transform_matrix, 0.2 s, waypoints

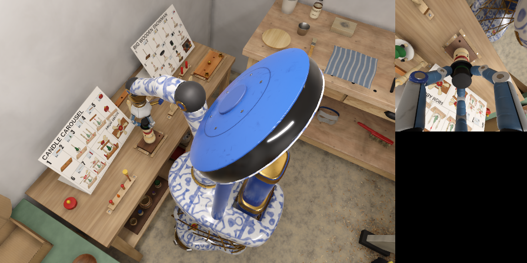R 423 -45 194, 0 0 -100, -35 94 0, 42, tips 0 -28 146, 25 15 147, -25 15 147. Base. Camera -130 453 1281, 25 -45 -86, -87 -48 0
matrix: -0.938 -0.346 0.002 0.423 -0.346 0.938 0.002 -0.045 -0.002 0.001 -1.000 0.194; gripper: 0.042; thumb: 0.000 -0.028 0.146; index: 0.025 0.015 0.147; middle: -0.025 0.015 0.147
base: 0.000 0.000 0.000

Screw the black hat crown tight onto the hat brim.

matrix: -0.938 -0.346 0.001 0.423 -0.346 0.938 0.002 -0.045 -0.002 0.001 -1.000 0.195
